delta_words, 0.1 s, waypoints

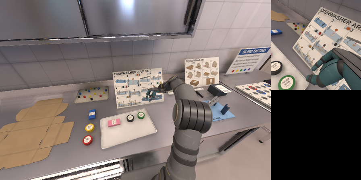R 95 476 518, -35 91 -24, -56 0 83, 6, tips 13 26 105, 13 52 105, 5 36 63. Base. Camera 625, 0 61 80, 100 0 0

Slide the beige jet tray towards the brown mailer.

R up 1 tipaway 0 open 1t500500500i500500500m500500500 B499629498
